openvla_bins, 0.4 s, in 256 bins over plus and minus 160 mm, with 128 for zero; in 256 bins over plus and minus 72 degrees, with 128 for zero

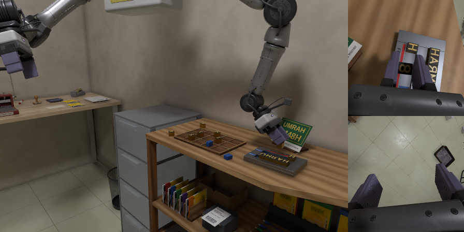R -441 -131 723, 30 95 5, 15 1 -99, 94. L 393 83 903, 53 79 -29, -67 19 -71, 25. Camera 1260, 0 -97 -26

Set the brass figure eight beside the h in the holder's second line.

128 128 128 128 128 128 255 135 141 110 128 132 129 0
